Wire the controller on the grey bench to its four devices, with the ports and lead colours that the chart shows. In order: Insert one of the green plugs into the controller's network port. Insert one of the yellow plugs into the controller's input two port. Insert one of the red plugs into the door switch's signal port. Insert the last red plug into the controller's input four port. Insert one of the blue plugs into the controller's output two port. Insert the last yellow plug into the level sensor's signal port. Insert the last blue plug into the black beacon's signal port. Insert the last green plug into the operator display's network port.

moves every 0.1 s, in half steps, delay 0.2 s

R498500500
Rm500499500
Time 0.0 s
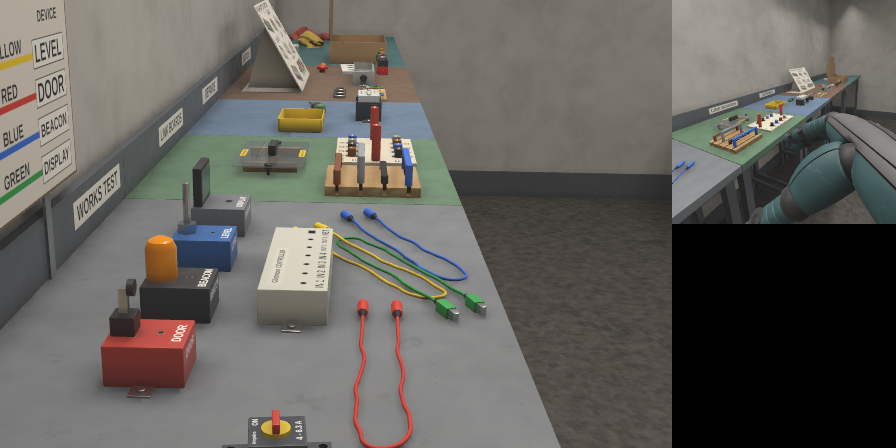C518 R639548572419559501486480597081t513490603i518589604m503590605e678497475

Ri498500500m500484499
Ri496500500m500463488
Ri496500500m501453468
Ri497500500m502464463
Rm501484473
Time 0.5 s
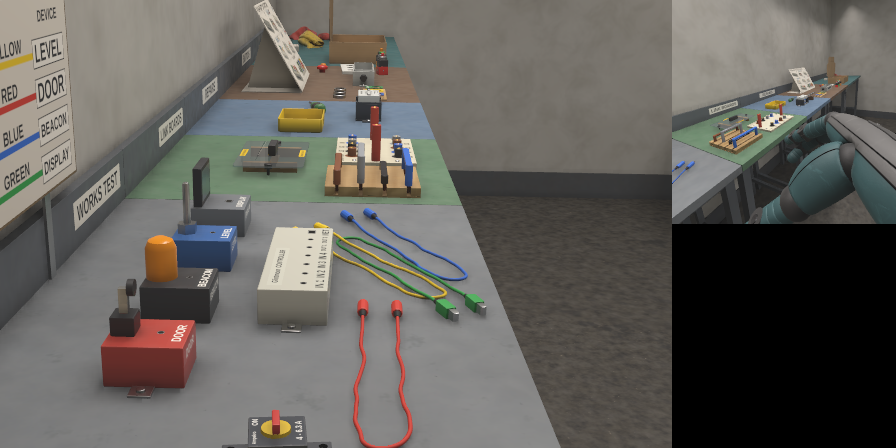C518 R639548572419559501486480597068t513490603i514589604m504553593e678497475

Rm501496488
Rm500499494
Rm500500496
R496494501m500500497
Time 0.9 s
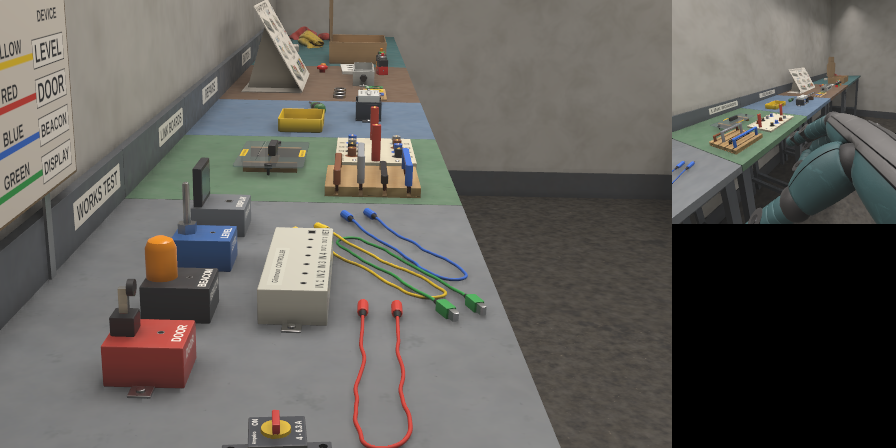C518 R639548572419559501486480597060t513489603i513589604m505537565e678497475

R496480501e500482500
R498460501e500464500
R498446500e500448498
R498442500e500444500
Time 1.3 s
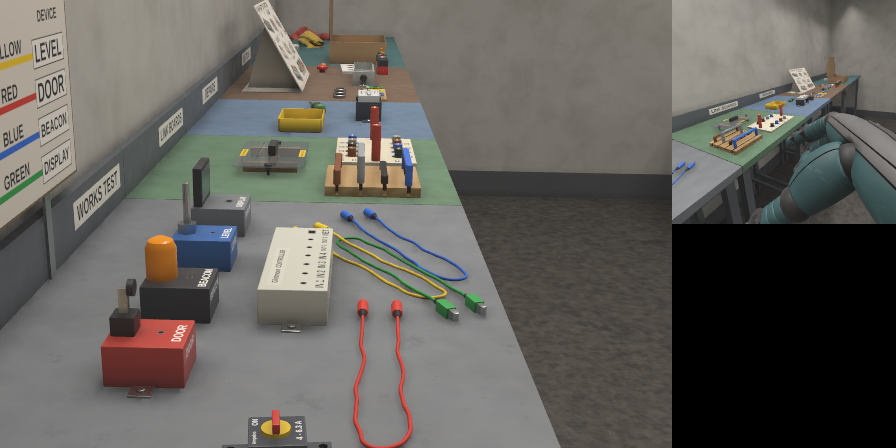C518 R639545572419559501486480597061t513489603i513589604m505537562e678495475

R498450500e500444502
R498466501e499458504
hold
hold
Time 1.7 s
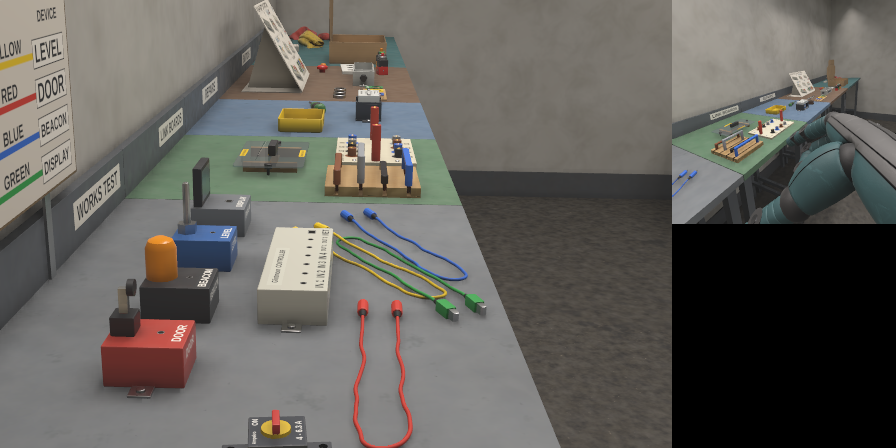C518 R639536572419559501486480597061t513489603i513589604m505537562e678486475

hold
hold
B504499497
B514496490
B529491480
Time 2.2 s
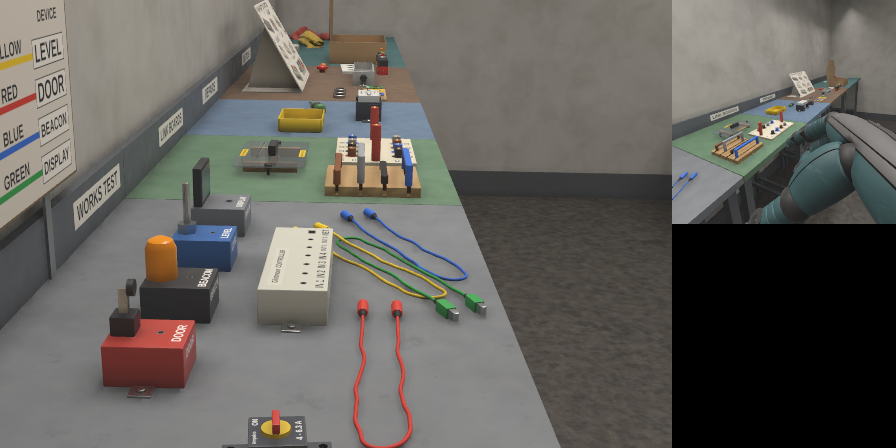C518 R639536572419559501486480597061t513489603i513589604m505537562e678485475

R490500500 B543487471
B553483464
B559481460
B561480458
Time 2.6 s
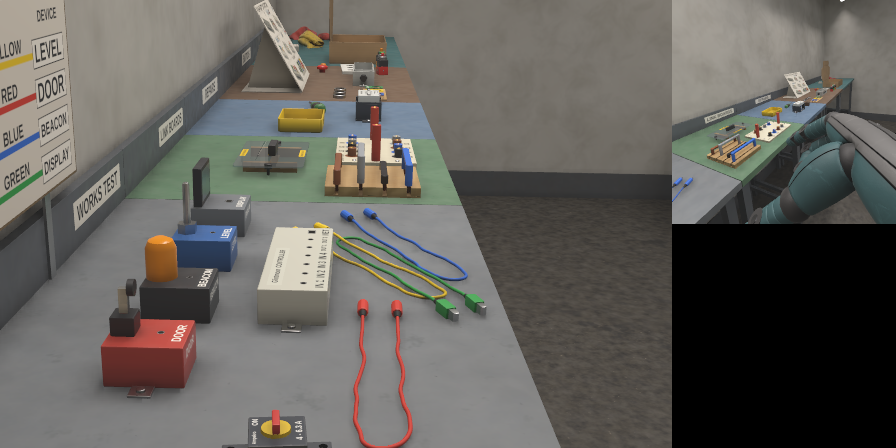C518 R631536575420559505492480598061t513489603i513589604m505537562e661485477

B559481459
B552483463
B543486470
B530491479
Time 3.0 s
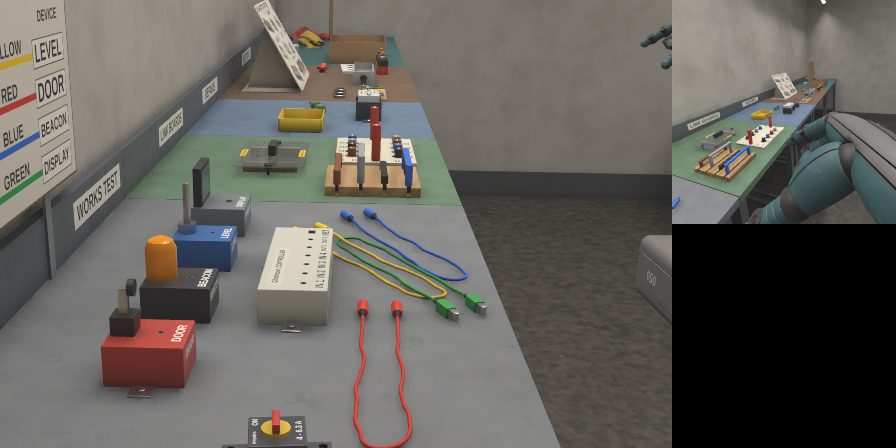C518 R615536584421559515503480598061t513489603i513589604m505537562e634485482

B516495489
hold
hold
hold
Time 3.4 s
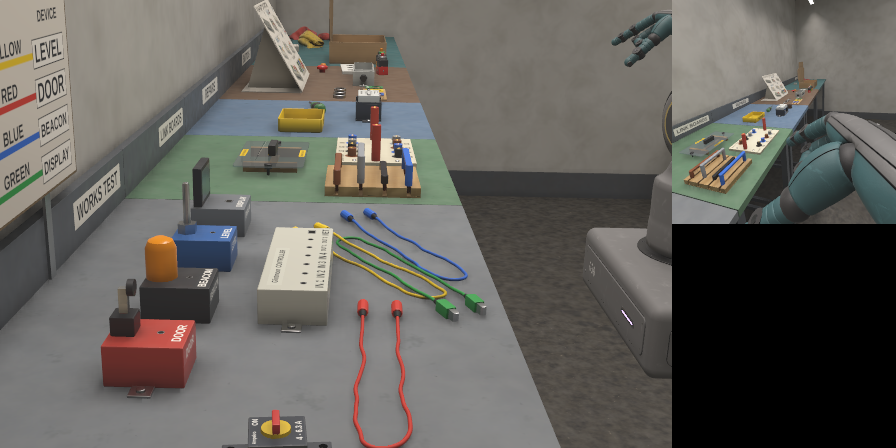C518 R608536588422559519508480598061t513489603i513589604m505537562e625485485

hold
hold
hold
R481506485t500501500i500499500
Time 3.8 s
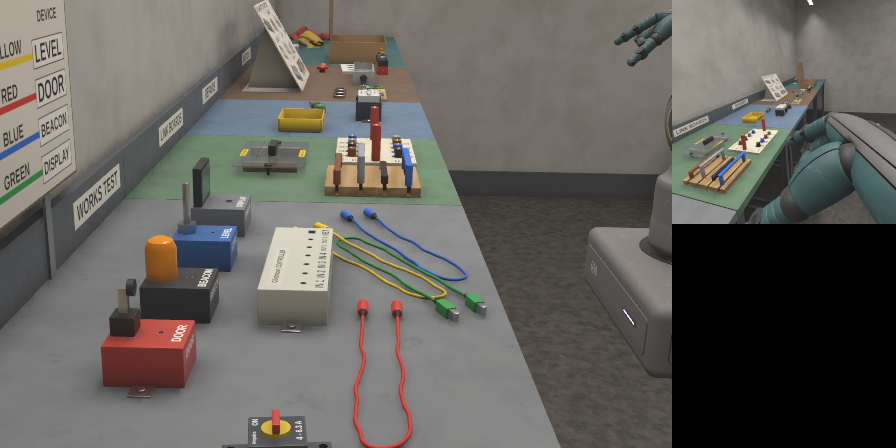C518 R609536588422559519508480598061t513489603i513589604m505537562e625485485

R463516466500496500500t500506501i500494501e494510466
R436528441498478500500t500512501i500489501e491508469
R418536424496458499500t500515501i500485501e493502488
R405542417494440499500t500513500i500486500
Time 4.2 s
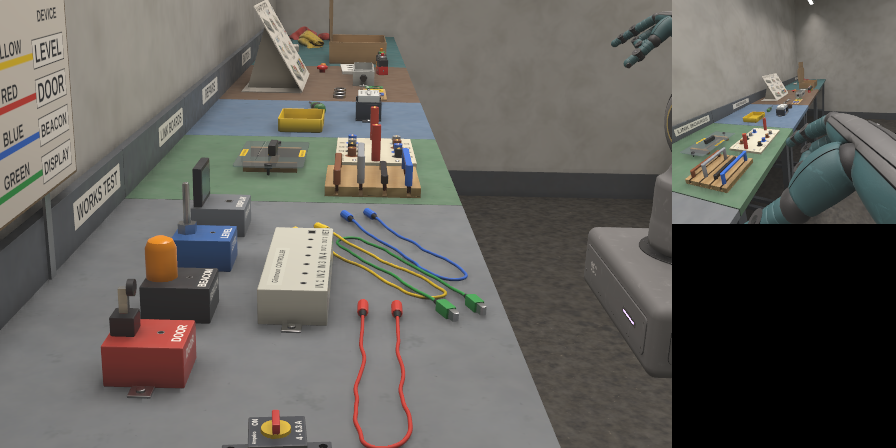C518 R606537585421559518507480598055t513493604i513585605m505537562e625486481

R402542414493432496500t500512500i500487500
R404542414493428496500t500513500i500488500
R405540417493426494500t500506500i500495500
R409538420493426496500t501513498i501488498m500500499
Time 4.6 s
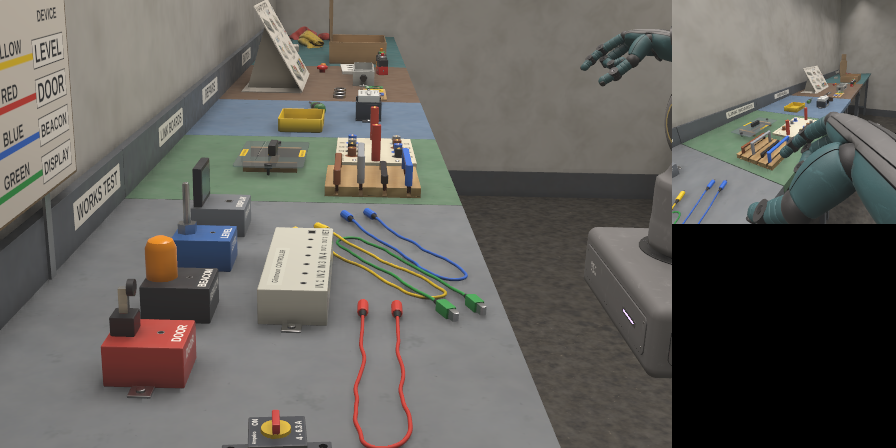C518 R591544570421560491476483596030t513509605i513567605m505537562e625486483

R408538422493428494500t500499500i500498500m501500500
R410538422495428495500t500502500i500497500m500500501
R408538422495428495500t500507499i500494499m499500500
R410538422497428495500t502528491i503474490m500500498
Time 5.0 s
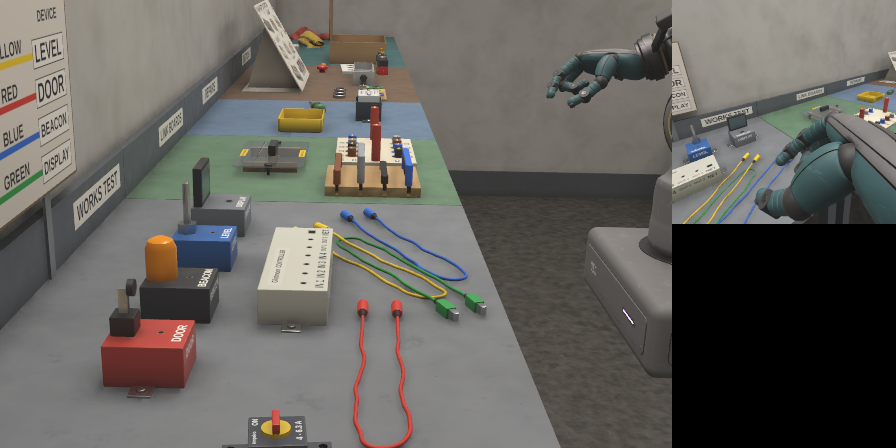C518 R576551556434562457438488578017t513518604i514559605m506537562e624483494

R408538422498430493500t499501500i499501500m500501500
R409538420498430493500t499493502i499509503m500500501
R407538419498430493500
R405538417500430494500
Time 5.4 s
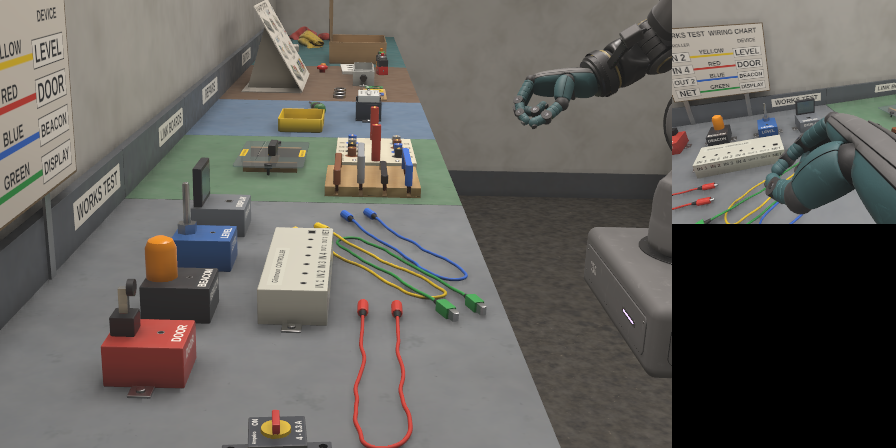C518 R562557542459563434412491546001t513529602i514548602m505537562e615481506

R404540414500430494500
R401544409502430492500
R401550408502430492500
R403558410503434495500
